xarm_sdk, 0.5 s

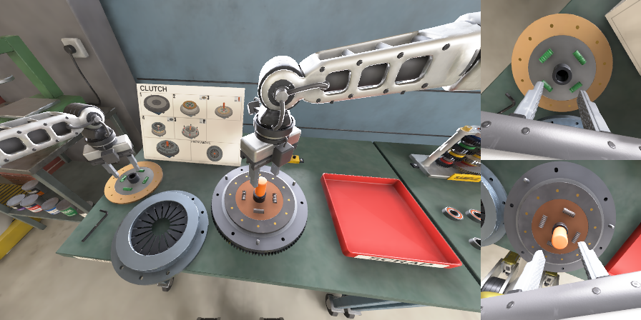R 364 -58 199, 0 0 -100, 55 -83 0, 53. L 488 397 74, 0 0 -100, 49 -87 0, 54. Base. Head 0 45. Camera 121 0 494, 71 0 -71, 0 -100 0
right.set_servo_cartesian([363.8, -58.0, 198.9, 179.8, 0.0, 33.5])
right.set_gripper_position(413)
left.set_servo_cartesian([488.1, 396.5, 74.2, 179.9, 0.3, 29.6])
left.set_gripper_position(418)
base.move(0.0, 0.0, 0.0)
head.move(0.1, 45.0)

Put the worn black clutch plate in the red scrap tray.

right.set_servo_cartesian([371.5, -52.4, 149.5, 179.8, 0.0, 33.5])
left.set_servo_cartesian([488.3, 396.6, 74.1, 179.9, 0.3, 29.6])
